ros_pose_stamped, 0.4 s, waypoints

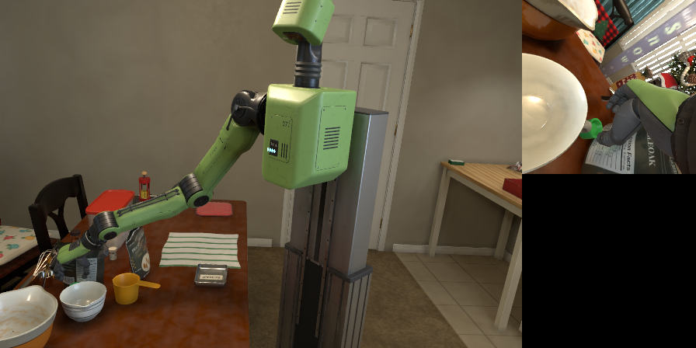R 477 -524 76, -10 -30 -95, 90 -44 4, 52, tips 15 13 124, 21 80 125, 4 81 125, -12 81 122. Base. Camera 808 692 773, -64 -71 -28, -75 66 6
pose: {position: {x: 0.4766, y: -0.5245, z: 0.0761}, orientation: {x: 0.839, y: 0.519, z: -0.124, w: 0.102}}
gripper: {position: 0.0518}
thumb: {thumb_x: 0.0150, thumb_y: 0.0135, thumb_z: 0.1243}
index: {index_x: 0.0210, index_y: 0.0799, index_z: 0.1255}
middle: {middle_x: 0.0041, middle_y: 0.0806, middle_z: 0.1255}
ring: {ring_x: -0.0124, ring_y: 0.0813, ring_z: 0.1217}
base: {forward: 0.0000, left: 0.0000, turn_left: 0.000}

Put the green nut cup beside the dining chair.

pose: {position: {x: 0.4697, y: -0.5246, z: 0.0298}, orientation: {x: 0.828, y: 0.540, z: -0.103, w: 0.108}}
gripper: {position: 0.0515}
thumb: {thumb_x: 0.0150, thumb_y: 0.0137, thumb_z: 0.1243}
index: {index_x: 0.0210, index_y: 0.0800, index_z: 0.1255}
middle: {middle_x: 0.0041, middle_y: 0.0808, middle_z: 0.1254}
ring: {ring_x: -0.0124, ring_y: 0.0812, ring_z: 0.1217}
base: {forward: 0.0002, left: 0.0000, turn_left: 0.000}
